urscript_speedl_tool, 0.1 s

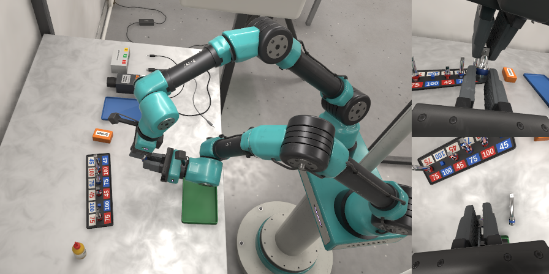R -83 922 591, -32 94 -6, 0 6 100, 11. L -51 965 588, -99 -4 13, 13 0 99, 18. Camera 1092, 11 81 58, 99 -13 0

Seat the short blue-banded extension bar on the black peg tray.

speedl(in_tool([0.000, 0.000, 0.000, 0.00, 0.00, 0.00]), a=5) # right
rq_move(254) # right
speedl(in_tool([0.000, 0.000, 0.000, 0.00, 0.00, 0.00]), a=5) # left
rq_move(173) # left
